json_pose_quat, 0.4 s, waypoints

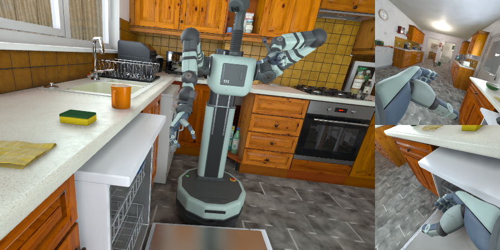R 662 -264 868, 62 51 -60, 28 -85 -44, 51, tips 13 8 105, 18 71 106, 3 71 105, -10 72 102. L 493 45 1174, 55 -76 -36, -84 -51 -20, 81, tips 13 10 103, 18 -89 104, 3 -89 105, -11 -90 102. Camera 1370 -296 1166, -95 5 -32, 1 99 10
{"right": {"position": [0.662, -0.264, 0.868], "rotation": [0.268, -0.893, -0.048, -0.359], "gripper": 0.051, "thumb": [0.013, 0.008, 0.105], "index": [0.018, 0.071, 0.106], "middle": [0.003, 0.071, 0.105], "ring": [-0.010, 0.072, 0.102]}, "left": {"position": [0.493, 0.045, 1.174], "rotation": [0.202, 0.689, -0.453, 0.529], "gripper": 0.081, "thumb": [0.013, 0.010, 0.103], "index": [0.018, -0.089, 0.104], "middle": [0.003, -0.089, 0.105], "ring": [-0.011, -0.090, 0.102]}}

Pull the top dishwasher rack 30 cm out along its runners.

{"right": {"position": [0.650, -0.259, 0.774], "rotation": [0.207, -0.893, -0.071, -0.393], "index": [0.018, 0.072, 0.106]}, "left": {"position": [0.493, 0.046, 1.173], "rotation": [0.202, 0.688, -0.453, 0.529]}}
